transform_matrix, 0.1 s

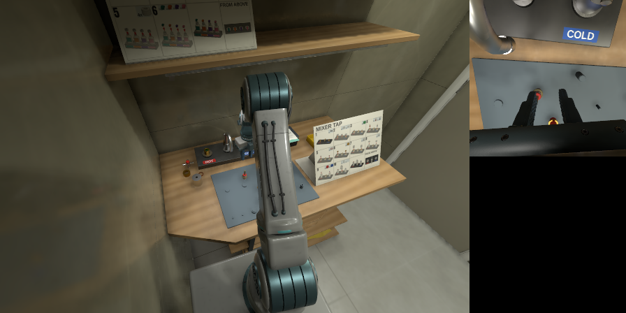R 590 -112 122, 0 0 -100, 19 -98 0, 34. Base. Head -17 46. Camera 0 127 772, 67 -20 -72, -29 -96 0
matrix: 0.982 0.187 0.001 0.590 0.187 -0.982 0.004 -0.112 0.002 -0.004 -1.000 0.122; gripper: 0.034
base: 0.000 0.000 0.000
head: -0.293 0.802

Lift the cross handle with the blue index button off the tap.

matrix: 0.908 0.419 0.000 0.646 0.419 -0.908 0.004 -0.133 0.002 -0.004 -1.000 0.148; gripper: 0.050
